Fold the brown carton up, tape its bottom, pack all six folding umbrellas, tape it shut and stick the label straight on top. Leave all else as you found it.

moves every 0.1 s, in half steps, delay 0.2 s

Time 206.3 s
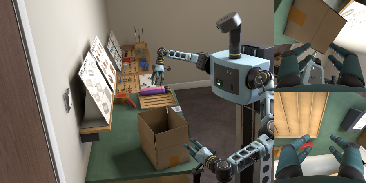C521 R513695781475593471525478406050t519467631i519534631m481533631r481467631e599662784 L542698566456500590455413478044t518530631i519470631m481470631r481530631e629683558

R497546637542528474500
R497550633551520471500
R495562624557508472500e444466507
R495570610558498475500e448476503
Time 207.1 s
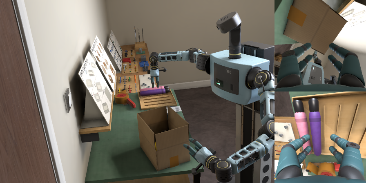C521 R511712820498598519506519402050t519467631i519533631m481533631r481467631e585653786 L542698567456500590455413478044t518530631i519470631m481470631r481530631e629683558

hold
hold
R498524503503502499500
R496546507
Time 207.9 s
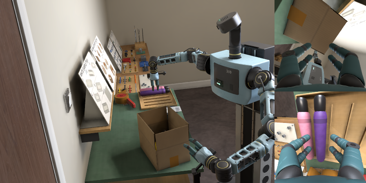C521 R510720823499597523506523403050t519467631i519533631m481533631r481467631e583653786 L542698567456500590455413478044t518530631i519470631m481470631r481530631e629683558

R501524506
hold
hold
R503500499
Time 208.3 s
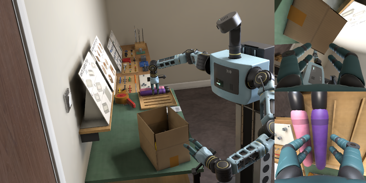C521 R510726824499597523506523403050t519467631i519533631m481533631r481467631e581655786 L542698567456500590455413478044t518530631i519470631m481470631r481530631e629683558

hold
hold
Rt500512500i500488500m500488500r500512500
hold
Rt500502500i500496499m500496500r500504499
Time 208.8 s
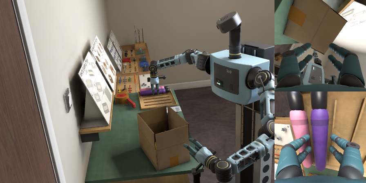C521 R510726824498597523506523403050t519467631i519533631m481533631r481467631e581655786 L542698567456500590455413478044t518530631i519470631m481470631r481530631e629683558

Rt500507498i500487496m500487496r500513496
Rt500516494i500474490m500474490r500525490
Rt500522492i500468486m500468486r500532486
hold
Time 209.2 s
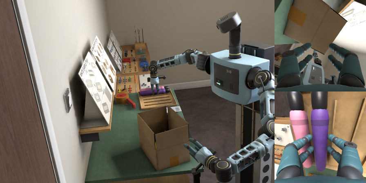C521 R510727824498597523506523403034t519475631i519525631m481525631r481475631e581655786 L542698567456500590455413478044t518530631i519470631m481470631r481530631e629683558

Rt500519493m500469486
Rr500529487
hold
Rm500468486
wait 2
R503474499
R503446495
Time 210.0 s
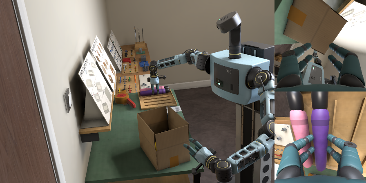C521 R510727824498597523506523403031t519477630i519524630m481525631r481477630e581655786 L542698567456500590455413478044t518530631i519470631m481470631r481530631e629683558

R506418475
R511402448e536492503
R513402419494492506500
R512410397486482510500
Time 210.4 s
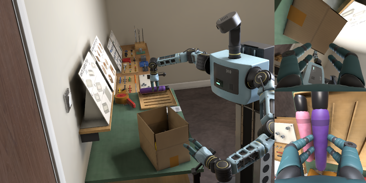C521 R511714819498597523506523403031t519477630i519524630m481524631r481477630e585653786 L542698567456500590455413478044t518530631i519470631m481470631r481530631e629683558

R510422381482470514500
R508432373479462515500e550512496
R505438367479456515500e536518494
R505442364480454513500e529518495
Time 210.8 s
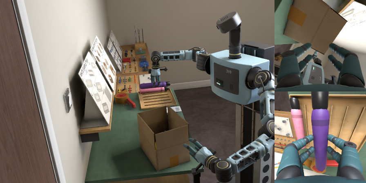C521 R512703803489598515518517403031t519477630i519524630m481524631r481477630e594653786 L542698567456500590455413478044t518530631i519470631m481470631r481530631e629683558

R501446362481452512500e514512497
R503450360484450511500e504512498
R503452360486448510500e494512499
R501454359486448510500e481510500
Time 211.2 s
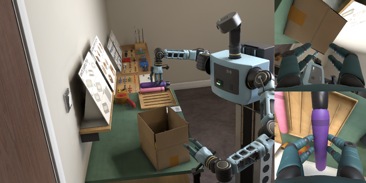C521 R512694780480598501542510410031t519477630i519524630m481524631r481477630e598656786 L542698567456500590455413478044t518530631i519470631m481470631r481530631e629683558

R501456359487446509500e475506503
R499458358487446509500e460502503
R499460358487444509500e453500504
R498460360489444507500e437494503
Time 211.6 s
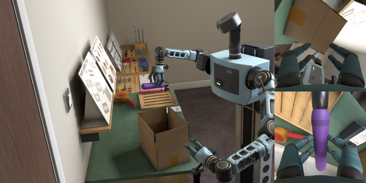C521 R511686754476596487569508428031t519477630i519524630m481524631r481477630e594657786 L542698567456500590455413478044t518530631i519470631m481470631r481530631e629683558

R499462358490442505500e428488502
R497462357490442505500e412482497
R496464356491442504500e401476492
R496466356492442502500
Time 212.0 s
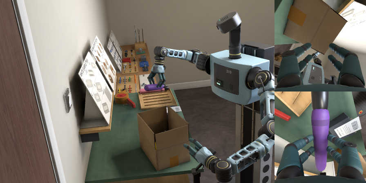C521 R511680731479595475588507453031t519477630i519524630m481524631r481477630e583655786 L542698566456500590455413478044t518530631i519470631m481470631r481530631e629683558

R496466356494442499500
R497468354497444498500
R497468354499448494500
R495470353499452494500
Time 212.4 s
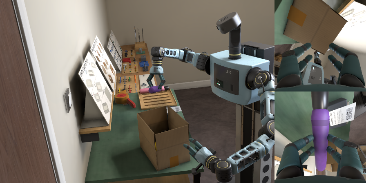C521 R510676711488594468598505479031t519477630i519524630m481524631r481477630e564649783 L542698566456500590455413478044t518530631i519470631m481470631r481530631e630683558

R496472351501456494500
R496474351501458494500e383442401
R496474351504464493500
R496474351505468496500
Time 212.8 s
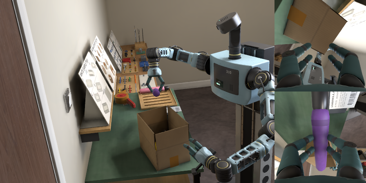C521 R509671684502595468600501508031t519477630i519524630m481524631r481477630e543640770 L542698566456500590455413478044t518530631i519470631m481470631r481530631e630683558

R496476351507474500500
R497480350510478504500
R497482350514482511500
R498486348521486520500
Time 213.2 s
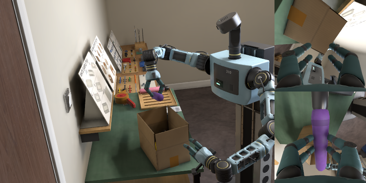C521 R508668663507596474598499521031t519477630i519524630m481524631r481477630e528631748 L542698566456500590455413478044t518530631i519470631m481470631r481530631e630683558

R500490349524488529500e481448323
R500494349526490538500t500517494m500468485r500529488
R499502351522492537500
R497516357516496531500
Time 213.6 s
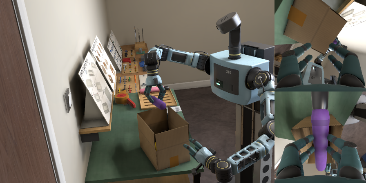C521 R507667638497599487595507529031t519477630i519524630m481524631r481477630e524624720 L542698566456500590455413478044t518530631i519470631m481470631r481530631e630683558

R497548380506498525500
R492580410497500524500
R489610446491500530500
R487628475484500537500
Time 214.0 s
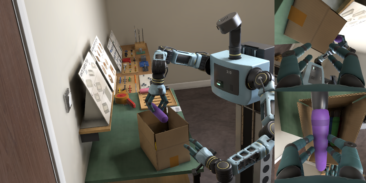C521 R505676616480598494592521532031t519477630i519524630m481524631r481477630e527623697 L542698566456500590455413478044t518530631i519470631m481470631r481530631e630683558

R489640491483498539500
R494644499486498534500
R497638501491498522500
R502628501e496552483
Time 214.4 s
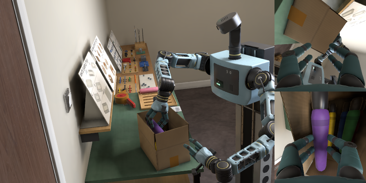C521 R503695614463592487587539530031t519477630i519524630m481524631r481477630e525630696 L542698566456500590455413478044t518530631i519470631m481470631r481530631e630683558

R502604501e500542481
R502576504e501536484
R502544504e501522491
hold
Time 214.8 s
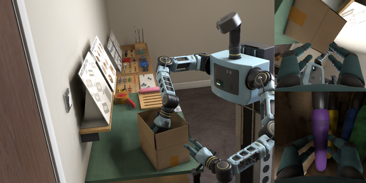C521 R503715613459590485585544530031t519477630i519524630m481524631r481477630e525638693 L542698566456500590455413478044t518530631i519470631m481470631r481530631e630683558

hold
hold
hold
R501504503t500513496i500476491m500475490r500522492
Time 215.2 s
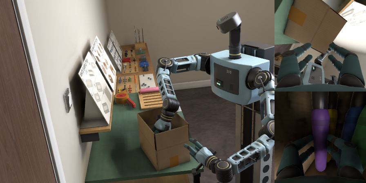C521 R503716613458590485585545529031t519477630i519524630m481524630r481477630e525639693 L542698566456500590455413478044t518530631i519470631m481470631r481530631e630683558

Rt500505499i500492498m500491498r500508498
Rt500499500i500501500m500501500r500499500
Rt500497500i500503500m500503500r500497500
Rt500496500i500505500m500505500r500496500
Rt500493500i500508500m500508500r500493500
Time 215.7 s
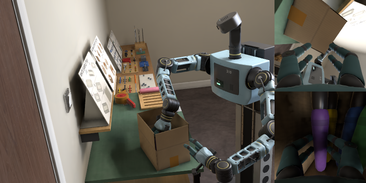C521 R503716613458590485585545530036t519474630i519526631m481526631r481474630e525639693 L542698566456500590455413478044t518530631i519470631m481470631r481530631e630683558

Rt500493501r500493501
Ri500504501m500504501r500493501
R502496504t500499501r500498501
R506486506
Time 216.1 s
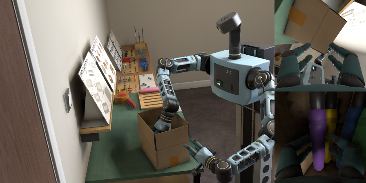C521 R503717613458590485585544530050t519466631i519533631m481533631r481467631e525639693 L542698566456500590455413478044t518530631i519470631m481470631r481530631e630683558

R512472507
R518448509499500497500r500501500
R522422509501500494500
R516394508506500483500
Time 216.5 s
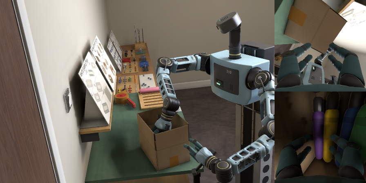C521 R504713614458590485585544529050t519467631i519533632m481533632r481466631e525637694 L542698566456500590455413478044t518530631i519470631m481470631r481530631e630683558

R508370505510502473500
R502356504512500465500
R503354507513500464500
R503366525511500467500
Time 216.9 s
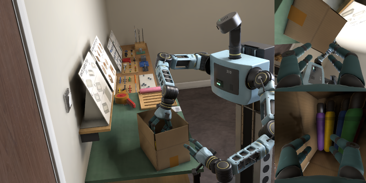C521 R506694615469594489589533530050t519467631i519533632m481533632r481467631e525630697 L542698566456500590455413478044t518530631i519470631m481470631r481530631e630683558

R505384553509500475500
R504420592
R504454623
R503482643502500497500
